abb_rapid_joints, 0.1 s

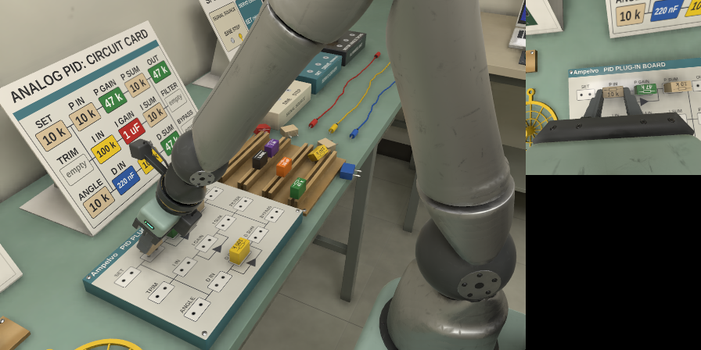R joints -28 14 -18 134 -29 4 41, 495 72 40, 50 0 -87, 0 -100 0, 36. Torso joints 455. Camera 51 510 587, 39 -72 -58, -88 -48 0
MoveAbsJ [-28.2,14.1,-17.8,133.9,-29.3,3.8,40.8], vmax, fine, tool0;
g_MoveTo 35.8;
Set_torso [454.9];

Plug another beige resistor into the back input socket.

MoveAbsJ [-29.2,15.1,-19.1,134.1,-29.5,2.6,41.2], vmax, fine, tool0;
g_MoveTo 0.2;
